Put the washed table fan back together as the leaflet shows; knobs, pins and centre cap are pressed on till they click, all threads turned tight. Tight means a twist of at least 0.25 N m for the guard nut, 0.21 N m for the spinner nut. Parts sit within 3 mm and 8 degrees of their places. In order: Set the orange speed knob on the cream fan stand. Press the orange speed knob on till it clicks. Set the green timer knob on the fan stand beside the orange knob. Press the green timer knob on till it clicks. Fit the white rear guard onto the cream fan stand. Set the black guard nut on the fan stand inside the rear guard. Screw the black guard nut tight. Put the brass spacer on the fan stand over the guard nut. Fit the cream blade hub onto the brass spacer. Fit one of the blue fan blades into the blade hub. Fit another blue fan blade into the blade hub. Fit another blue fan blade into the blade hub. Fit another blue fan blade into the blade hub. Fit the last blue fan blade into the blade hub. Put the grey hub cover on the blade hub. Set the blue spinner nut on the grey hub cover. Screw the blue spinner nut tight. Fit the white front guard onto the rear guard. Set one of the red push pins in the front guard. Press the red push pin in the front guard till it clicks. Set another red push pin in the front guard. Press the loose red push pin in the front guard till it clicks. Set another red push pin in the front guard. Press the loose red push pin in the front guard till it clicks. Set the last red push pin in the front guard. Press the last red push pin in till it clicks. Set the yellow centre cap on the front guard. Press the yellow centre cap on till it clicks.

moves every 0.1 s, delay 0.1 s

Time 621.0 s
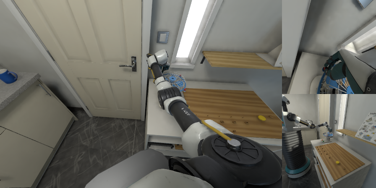C549 R546631428500600500548500588002t515537624i525554626m506553624r490540562l479539556e538593326 E474547

Ri498494498
Rm500500501
Rm501500500
Rl500500501
R500499497
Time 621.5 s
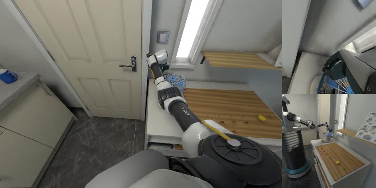C549 R546631428500600500548500588000t515538624i524554626m506552624r490541561l479540555e538593326 E474547

R500498496
hold
hold
Rt501505499m499499500
